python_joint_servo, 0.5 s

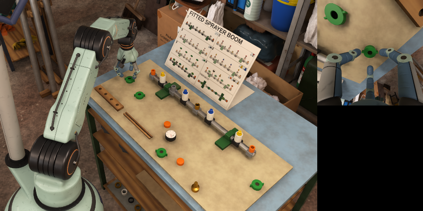R joints -35 46 67 -5 61 -60, 507 357 61, 0 1 -100, -11 99 1, 52, tips 0 -34 147, 29 17 147, -29 17 147. Torso joints 280. Base. Camera -195 -682 1104, 46 54 -71, 76 -65 0
arm.servo_j([-0.602, 0.795, 1.175, -0.084, 1.057, -1.040])
arm.gripper.move(0.052)
arm.move_thumb(0.000, -0.034, 0.147)
arm.move_index(0.029, 0.017, 0.147)
arm.move_middle(-0.029, 0.017, 0.147)
torso.move(0.280)
base.move(0.000, 0.000, 0.000)

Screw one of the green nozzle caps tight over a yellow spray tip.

arm.servo_j([-0.601, 0.813, 1.184, -0.084, 1.030, -1.036])
arm.gripper.move(0.051)
